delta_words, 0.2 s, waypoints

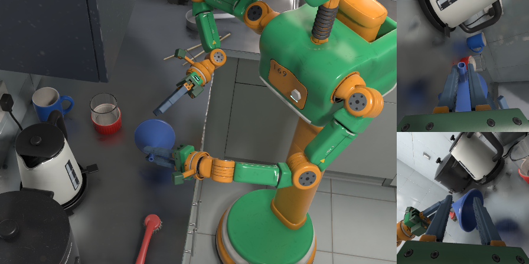R -57 1098 922, -67 17 -73, -33 81 49, 40. L -79 1123 790, -80 38 46, -18 -89 42, 16. Camera 2071, 3 79 61, 100 -4 0

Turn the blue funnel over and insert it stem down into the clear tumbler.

R right 9 up 8 near 12 tipnear 5 tipright 5 L right 2 down 7 near 13 tipaway 8 ccw 4 tipright 3 close 16
